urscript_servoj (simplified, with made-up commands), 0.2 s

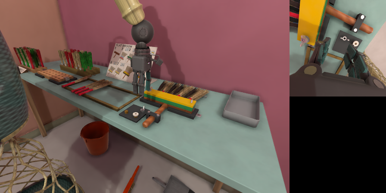R joints 149 -12 -17 128 39 -30 30, 574 -291 113, 0 0 -100, -96 -29 0, 50. Torso joints 618. Base. Camera 175 -690 355, 65 62 -45, 70 -72 2
servoj([2.5957, -0.2126, -0.2889, 2.2253, 0.6786, -0.5283, 0.5208])
rq_move(140)
set_torso([0.618])
set_base([0.000, 0.000, 0.0000])

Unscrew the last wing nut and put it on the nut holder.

servoj([2.5722, -0.2396, -0.2868, 2.1786, 0.6984, -0.5598, 0.9165])
set_base([0.000, 0.000, -0.0002])
